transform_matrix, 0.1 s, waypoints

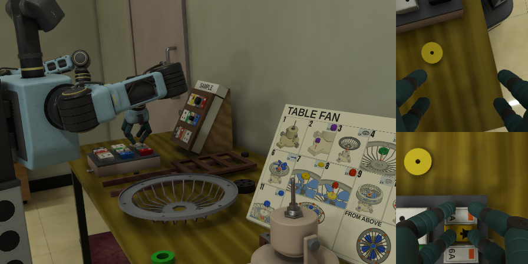R 444 141 81, 11 39 -92, 97 -26 0, 13, tips 19 -14 131, 19 14 131, -19 14 131, -19 -15 131. L 355 346 151, -13 -23 -96, -87 50 0, 78, tips 19 47 131, 19 -47 131, -19 -47 131, -19 47 131. Base. Camera -400 -1302 481, 60 77 -23, 78 -63 -6
right matrix: 0.237 0.966 0.106 0.444 0.885 -0.260 0.386 0.141 0.400 0.003 -0.916 0.081; gripper: 0.013; thumb: 0.019 -0.014 0.131; index: 0.019 0.014 0.131; middle: -0.019 0.014 0.131; ring: -0.019 -0.015 0.131
left matrix: -0.482 -0.866 -0.133 0.355 -0.836 0.500 -0.227 0.346 0.263 0.002 -0.965 0.151; gripper: 0.078; thumb: 0.019 0.047 0.131; index: 0.019 -0.047 0.131; middle: -0.019 -0.047 0.131; ring: -0.019 0.047 0.131
base: 0.000 0.000 0.000

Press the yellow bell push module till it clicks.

right matrix: 0.239 0.965 0.106 0.439 0.880 -0.261 0.397 0.128 0.411 -0.002 -0.912 0.096; thumb: 0.019 -0.015 0.131; index: 0.019 0.015 0.131; middle: -0.019 0.015 0.132
left matrix: -0.482 -0.866 -0.130 0.354 -0.835 0.500 -0.230 0.346 0.264 -0.002 -0.964 0.152; ring: -0.019 0.046 0.131
base: 0.000 0.000 -0.001
